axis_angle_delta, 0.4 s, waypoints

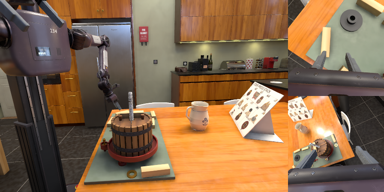R 441 -223 1352, 55 29 -78, 20 -96 -21, 110. L 192 434 883, 25 37 -90, 83 -56 0, 54. Base. Camera 854 -511 1265, -41 88 -25, 91 41 -3

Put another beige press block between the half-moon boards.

right position: -0.1 0.1 0.1; rotation: 0.03 -1.00 -0.08 0.1
left position: -2.5 3.2 -1.8; rotation: -0.02 0.02 1.00 2.0
base: 0.0 0.0 0.0
